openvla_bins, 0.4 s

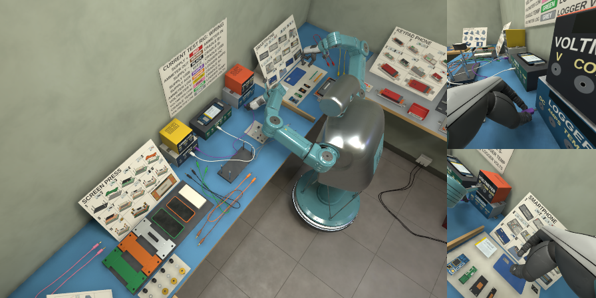R 486 -503 1791, -1 56 83, -83 -47 31, 11, tips 15 28 124, 15 65 125, 6 44 75. L 142 -260 1852, -48 7 87, 64 -65 40, 1, tips 16 -34 124, 16 -56 126, 7 -44 63. Base. Camera 1474, -1 -53 -85

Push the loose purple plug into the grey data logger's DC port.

128 128 128 128 128 128 30 128 128 128 128 128 128 128 128 128 123 129 127 128 128 128 0 128 128 128 128 128 128 128 128 128 128 128 128
